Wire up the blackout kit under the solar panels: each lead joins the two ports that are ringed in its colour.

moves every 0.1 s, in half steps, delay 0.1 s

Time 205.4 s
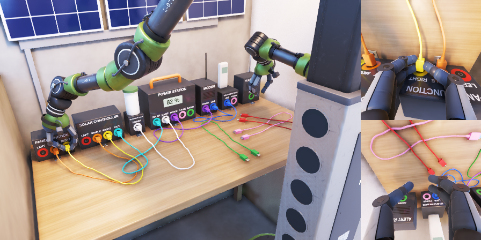C526 R584613543492598515412500453029t500476645i512523646m488523647e627565459 L388635476507599511410511458009t500512643i512485646m488486646e471545441

hold
hold
hold
L502498498500500500500
hold
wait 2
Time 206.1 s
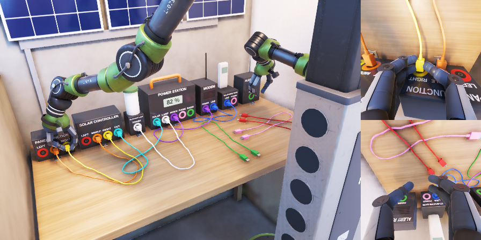C526 R584613543492599515412500453029t500476645i512523646m488523647e627565459 L388635476507599512410511458009t500512643i512485646m488486647e472546440

L502498498
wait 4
R493504482500498500500 L503500495t500478488i500520491m500521491
R485510464500494500500 L506502493t500498499i500502499m500502499
R472516437500484500500 L506502493498500500500t500501500i500499500m500499500
R464522417498470500500 Lt500502500i500498500m500498500
R454528397496446497500 Lt500503500i500497500m500497500
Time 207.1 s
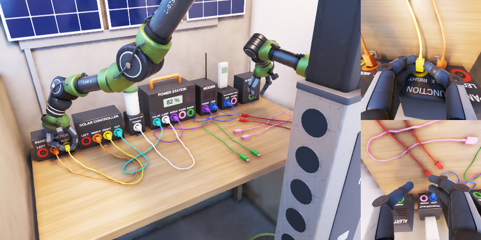C526 R581614538491599515413500450029t500476645i512523646m488523647e629565457 L388635476507599512410511458013t500513643i512483647m488484647e472547440

R448532387496424497500 L503496496t500500499i500500499m500501500
R446532385495408497500 L507480495t500507501i500495500m500494500
R449532391495400497500 L518462493500498502500t500510502
R453528400495394495500 L543448490501498504500t500508502
R457526410497394495500 L571442490503496507500
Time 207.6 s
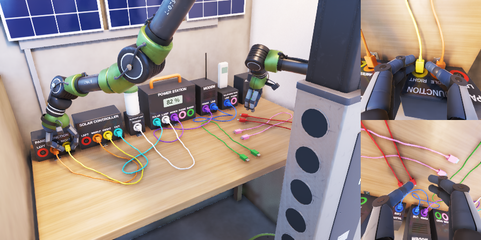C526 R571620517489599507447500415029t500476645i512523646m488523647e642563453 L389633475507599511410511458024t500520644i512479647m488479647e474548439

R462524417499392496500 L604444493504496509500
R464524425499394496500 L629450496504496511500
R470524437501402496500 L646458497502494511500
R476526448501414496500 L651464499502494511500
R483528462500434498500 L653468499502496509500
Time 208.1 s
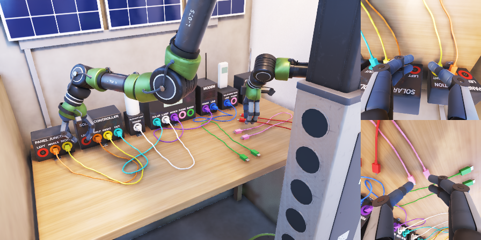C526 R563625500492600499516500401029t500476645i512523646m488523647e651560455 L408623474500599513411506456030t500524645i512477647m488476647e497561430

R487526475500452498500 L653470499502496509500
R493520484 L653470499503496507500
L649470500
L637472500501498504500
L620474500
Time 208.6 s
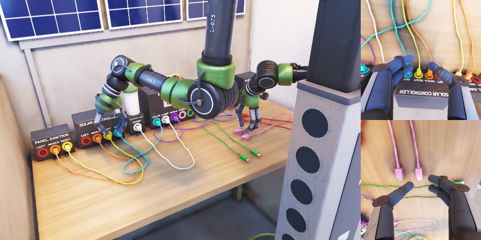C526 R560630495494600497547500412029t500476645i512523646m488523647e653560456 L437617474493599514412501453030t500524645i512477647m488476647e521566416

L598480500
L574484499
L545492499
L523496499
hold
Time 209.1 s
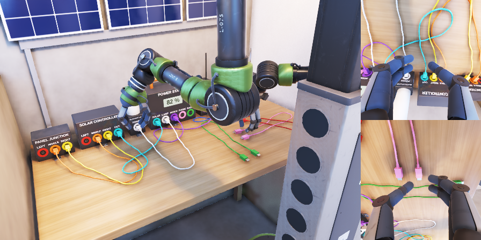C526 R560630495494600497547500412029t500476645i512523646m488523647e653560456 L456613474492599514412499452030t500524645i512477647m488476647e529565407

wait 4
L500498500
L500498502
hold
hold
hold
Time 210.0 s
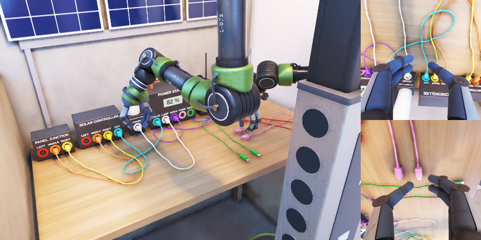C526 R560630495494600497547500412029t500476645i512523646m488523647e653560456 L457613474492599514412500453030t500524645i512477647m488476647e529565406

hold
R507520506
R512540513500504500500
R514554513
R509554508t500503500i500496500m500496500
R504544503t500504500m500495500
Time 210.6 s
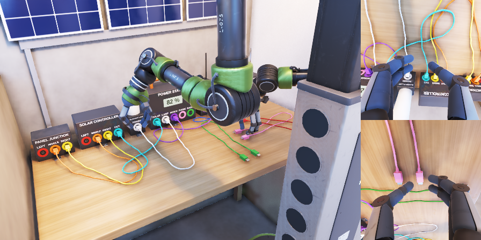C526 R561635496494600496546499411029t500476645i512523646m488523647e652560455 L457613474492599514412500453030t500524645i512477647m488476647e529565406

R500532500502500502500i500495500m500495500
R500518500t500504500i500495500m500495500
Rt500504500i500495500m500495500
Ri500495500m500495500
Rt500504500i500496500m500495500
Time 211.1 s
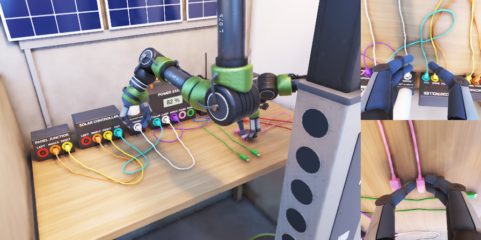C526 R562641497493600497546500411018t500482645i512517646m488516647e651560455 L457613474492599514412500453030t500524645i512477647m488476647e529565406

Rt500499500i500495500m500499500
Rt500506498i500495498m500494498
R500494498t500523488i500482492m500481491
R500484498t500537477i500473485m500470484
R500468498t500539473i500469482m500467481
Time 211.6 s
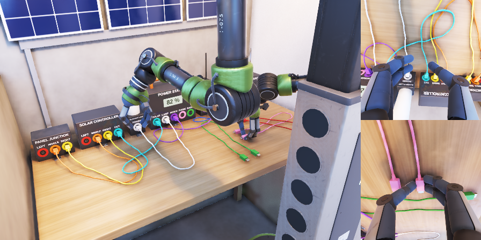C526 R562641497493600497546500411012t500484645i512513646m488513646e651560455 L457613474492599514412500453030t500524645i512477647m488476647e529565406

R500458498t500537475
R500454498t500536476i500468482
R502458498m500467480
R502470498
hold
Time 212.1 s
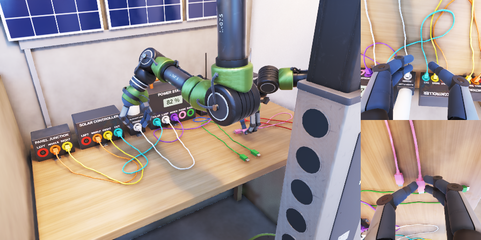C526 R562634497493600497546501411010t500486643i512513646m488513646e653560455 L457613474492599514412500453030t500524645i512477647m488476647e529565406

hold
hold
hold
R503494515
R505488534500502500500
R508480559500510500500
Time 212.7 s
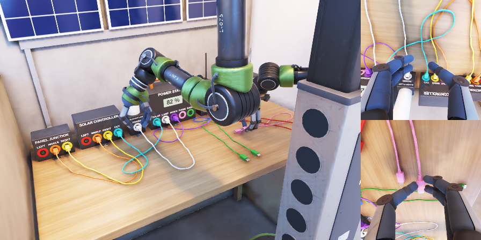C526 R562632497493600497546500411010t500486643i512513646m488513646e653559454 L457613474492599514412500453030t500524645i512477647m488476647e529565406

R512478580498520500500
R516478601498536500500
R519478616498550500500
R522484621498564498500
R520488619498572500500
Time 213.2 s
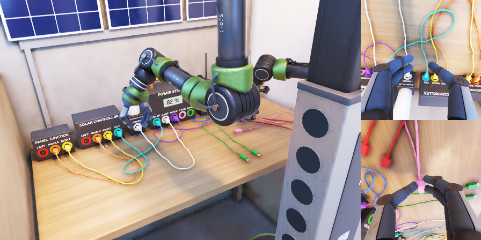C526 R564628513493600497531499405010t500486643i512513646m488513646e644561450 L457612474492599514412500453030t500524645i512477647m488476647e529565406

R518494612498576500500t500535477i500468481
R517498604498578500500
R516502593498578500500
R515504587498580500500
R514506580498580502500
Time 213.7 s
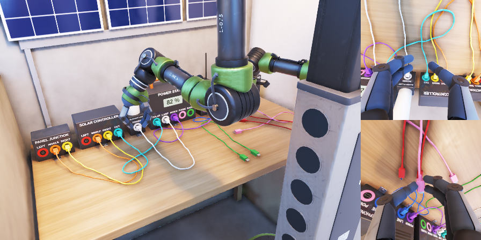C526 R568627536491600498480496402010t500486643i512513646m488513646e629565458 L457613474492599514412500453030t500524645i512477647m488476647e529565406

R513506576498578502500
R511510574498578502500
R507514573498576502500
R502518570500572502500
R497522565500562502500
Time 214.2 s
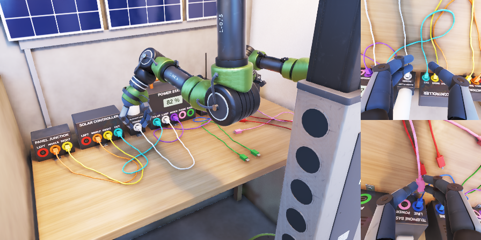C526 R570629551489599501432494427010t500486643i512513646m488513646e617566470 L457613474492599514412500453030t500524645i512477647m488476647e529565406

R493522556500546502500
R491522543500528502500
R494516527500514500500
R497508514
hold
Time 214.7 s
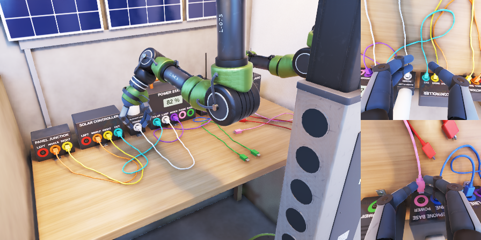C526 R568634562489599504413492451010t500486643i512513646m488513646e609564482 L457613474492599514412500453030t500524645i512477647m488476647e529565406

hold
Rt500534478i500467480m500466479
hold
R500500500
R497500504500500502500
R496498509
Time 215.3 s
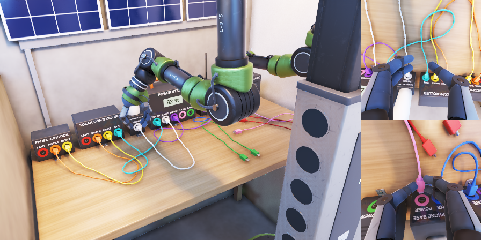C526 R568634563489599504413493451010t500486643i512513646m488513646e609564483 L457613474492599514412500453030t500524645i512477647m488476647e529565406

R494498511499502504500
R493498513
R493498513
R493498513500500502500
R493498513
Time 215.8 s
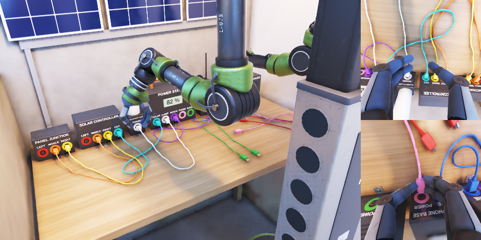C526 R567634566488599504413491452010t500486643i512513646m488513646e607563485 L457613474492599514412500453030t500524645i512477647m488476647e529565406

R493500513
R493498513
R495498513
R495498513
R496498511
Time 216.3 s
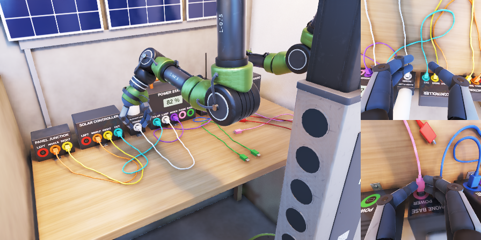C526 R565634569487599503413490452010t500486643i512513646m488513646e606562488 L457613474492599514412500453030t500524645i512477647m488476647e529565406

R493496513
R491496514
R490496518
R490496520
R487496524
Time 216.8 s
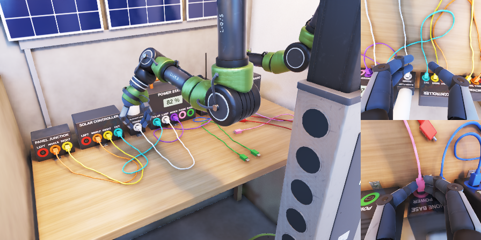C526 R565634570488599502413490452010t500486643i512513646m488513646e604561490 L457612474492599514412500453030t500524645i512477647m488476647e529565406

R487496526t500536475i500469482m500468481
R487494526
R484494529
R483494533
R480494537
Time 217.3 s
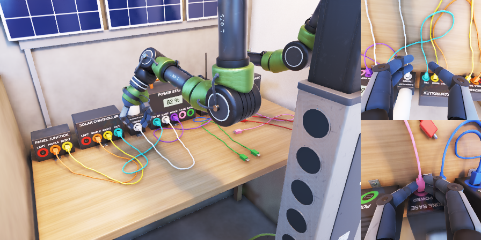C526 R564634571488599502413490451010t500486643i512513646m488513646e603561492 L458612474492599515412500453030t500524645i512477647m488476647e529565406

R477494540 L499502504500500500500
R499504504500500500500
hold
L496502507
R497502505
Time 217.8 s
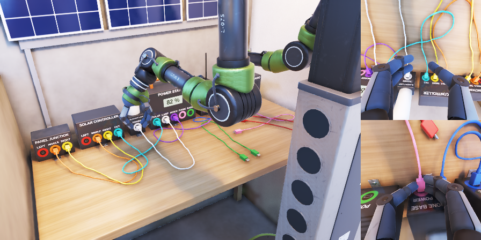C526 R565635571488599501414490450010t500487643i512514646m488513646e603561492 L457612474492599515412500453030t500524645i512477647m488476647e529565406

hold
hold
R498502500
R501502494
hold
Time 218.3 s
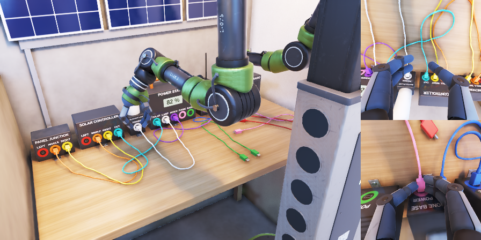C526 R565634571488599501414490451010t500487643i512514646m488513646e603561492 L457612474492599515412500453030t500524645i512477647m488476647e529565406

hold
hold
hold
R503502495t500528483i500475487m500474487
R504502493t500510496i500491497m500491497
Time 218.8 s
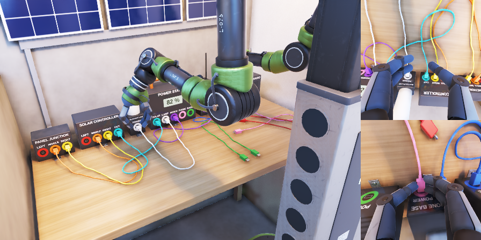C526 R565635570488599502414490451010t500487643i512514646m488513646e604561491 L457612474492599515412500453030t500524645i512477647m488476647e529565406

Rt500499500i500501500m500501500
Rt500498500i500502500m500502500
Rt500498500i500503500m500503500
R503500495t500501500i500500499m500500499
R506484493t500496500i500506500m500506500
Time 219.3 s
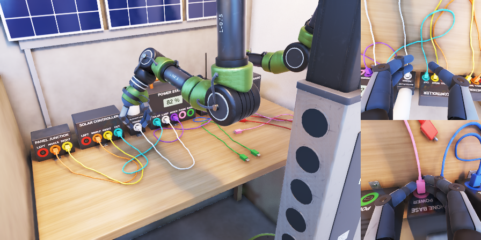C526 R565635570488599501413490451016t500483643i512516646m488516646e604561490 L457612474492599515412500453030t500524645i512477647m488476647e529565406

R511468486t500492501i500506500m500507500
R522452472502502498500t500491502i500506501
R538444457506502499500t500496502
R558446436509502498500
R575450422511502498500i500501500
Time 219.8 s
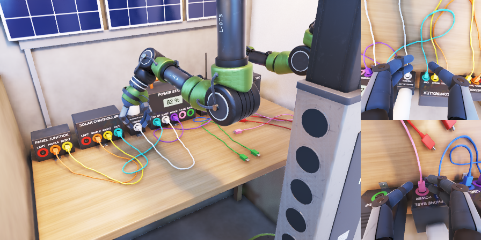C526 R569628565489599503413492451030t500475645i512522647m488523646e608563485 L457613474492599514412500453030t500524645i512477647m488476647e529565406

R586458411511502496500
R591462406511502496500
R593466405509502496500
R593468405509502498500
R593468407507502497500
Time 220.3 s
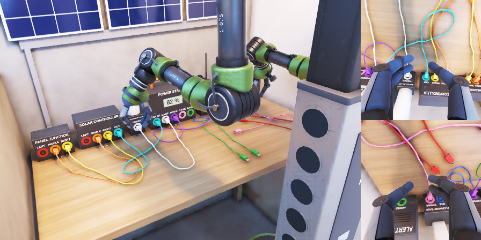C526 R586620548491599511412497452030t500476645i512523647m488523646e622566464 L457612474492599515412500453030t500524645i512477647m488476647e529565406

R590470408507502497500
R583472415
R575476424
R559480441
R544484454
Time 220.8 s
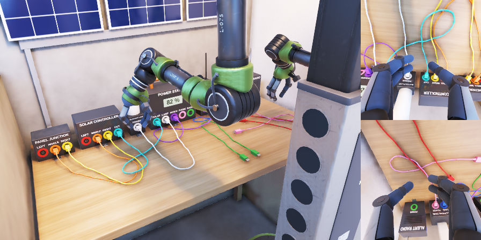C526 R603614531492599514412500453030t500476645i512523647m488523646e635562443 L457612474492599515412500453030t500524645i512477647m488476647e529565406

R526490473
hold
hold
hold
R502500498502500500500
hold
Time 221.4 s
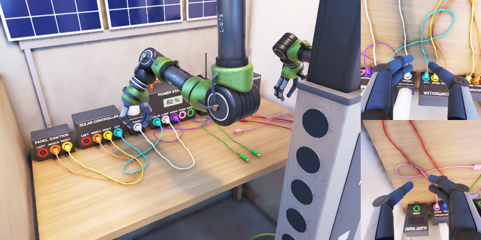C526 R607613527492599514412500453030t500476645i512523647m488523646e638559435 L457612474492599515412500453030t500524645i512477647m488476647e529565406

hold
hold
R500494500 L500496498
R500484500e500486502 L500486498e500486500
R500474500e500474502 L500474498e500474500
